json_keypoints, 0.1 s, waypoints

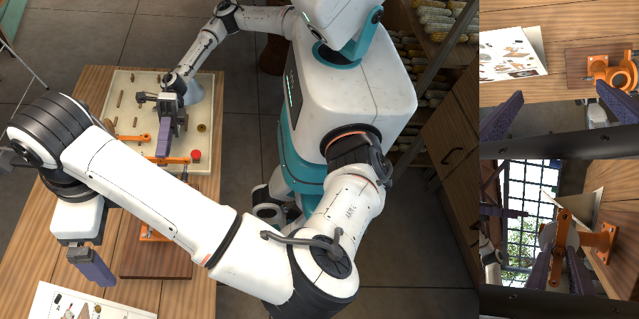R 444 76 159, 2 100 0, 0 0 -100, 25. L 470 350 311, 0 0 -100, 4 -100 0, 128. Base. Camera 305 578 835, -6 -59 -80, -100 2 6
{"right": {"points": [441.7, -44.0, 158.8, 444.0, 75.9, 181.4, 444.0, 76.0, 136.1]}, "left": {"points": [470.7, 350.0, 430.6, 473.3, 276.4, 310.4, 467.4, 424.2, 310.8]}, "base": [0.0, 0.0, 0.000]}

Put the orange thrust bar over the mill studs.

{"right": {"points": [440.1, -35.9, 158.9, 442.2, 84.1, 169.5, 442.3, 84.1, 148.1]}, "left": {"points": [471.3, 350.8, 430.6, 474.0, 276.2, 310.9, 468.1, 424.1, 310.2]}}
